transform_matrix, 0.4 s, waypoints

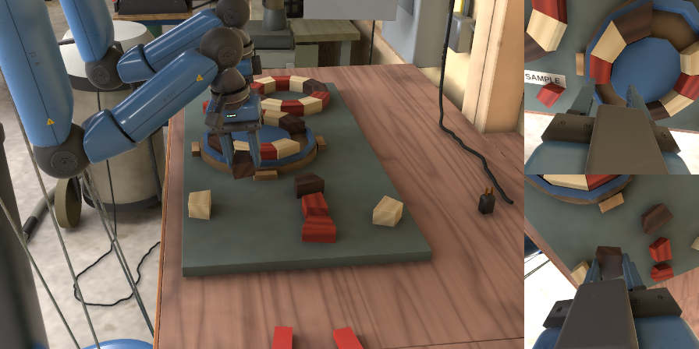R 430 -138 117, 16 5 -99, 96 -23 14, 38. L 460 161 103, 12 3 -99, -4 -100 -4, 57. Base. Camera 358 -1186 657, 9 87 -48, 99 -10 -1
right matrix: 0.215 0.964 0.157 0.430 0.973 -0.226 0.050 -0.138 0.084 0.142 -0.986 0.117; gripper: 0.038
left matrix: 0.992 -0.042 0.120 0.460 -0.046 -0.998 0.033 0.161 0.118 -0.038 -0.992 0.103; gripper: 0.057
base: 0.000 0.000 0.000

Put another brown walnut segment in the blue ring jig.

right matrix: 0.066 0.993 0.103 0.399 0.993 -0.076 0.092 0.023 0.099 0.096 -0.990 0.116; gripper: 0.000
left matrix: 0.867 -0.485 0.114 0.403 -0.491 -0.870 0.033 0.289 0.083 -0.085 -0.993 0.098
